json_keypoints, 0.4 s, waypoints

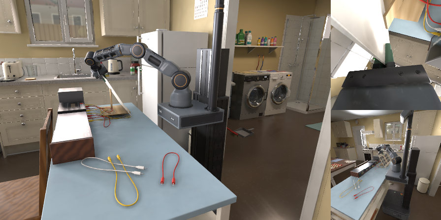R 455 -429 260, -47 -39 -79, 87 -3 -50, 3. Base. Camera 704 1126 472, -41 -87 -28, -90 43 1
{"arm": {"points": [511.6, -381.6, 354.5, 445.4, -428.5, 265.4, 465.1, -429.1, 253.9]}, "base": [0.0, 0.0, 0.000]}

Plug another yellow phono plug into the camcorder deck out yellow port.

{"arm": {"points": [519.3, -380.6, 349.8, 453.7, -427.5, 260.4, 470.9, -428.1, 250.3]}}
